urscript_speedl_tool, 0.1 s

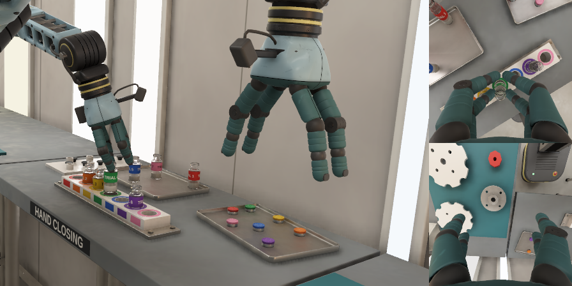R 85 119 597, 0 100 0, -70 0 71, 112, tips 19 -66 131, 19 66 131, -19 66 131, -19 -66 131. L -170 236 1021, 34 94 4, 13 0 -99, 2, tips 19 10 129, 19 -8 128, -19 -16 131, -19 16 131. Base. Camera 332, 1 18 98, 100 -7 0

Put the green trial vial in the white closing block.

speedl(in_tool([0.000, 0.000, 0.000, 0.00, 0.00, 0.00]), a=5) # right
rq_move(0) # right
set_thumb([0.000, 0.000, 0.000]) # right
set_index([0.000, 0.000, 0.000]) # right
set_middle([0.000, 0.000, 0.000]) # right
set_ring([0.000, 0.000, 0.000]) # right
speedl(in_tool([0.003, -0.006, 0.017, 0.00, 0.00, 0.00]), a=5) # left
rq_move(254) # left
set_thumb([0.000, -0.011, 0.001]) # left
set_index([0.000, 0.014, -0.008]) # left
set_middle([0.000, 0.017, -0.008]) # left
set_ring([0.000, -0.017, -0.008]) # left
set_base([0.000, 0.000, 0.00])
